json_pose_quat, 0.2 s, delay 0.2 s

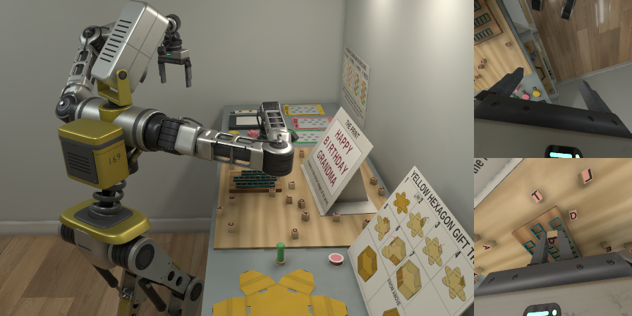R 362 -354 84, 0 0 -100, -96 -27 0, 19. L 398 67 325, 0 0 -100, 0 100 0, 110. Base. Camera -860 -1037 790, 75 50 -43, 54 -84 -3
{"right": {"position": [0.362, -0.354, 0.084], "rotation": [0.000, 0.798, -0.603, -0.003], "gripper": 0.019}, "left": {"position": [0.398, 0.067, 0.325], "rotation": [0.000, -0.001, 1.000, 0.000], "gripper": 0.110}, "base": [0.000, 0.000, 0.000]}

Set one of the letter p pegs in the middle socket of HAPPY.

{"right": {"position": [0.399, -0.273, 0.082], "rotation": [-0.001, 0.872, -0.489, 0.000], "gripper": 0.014}, "left": {"rotation": [0.000, -0.001, 1.000, -0.001]}}
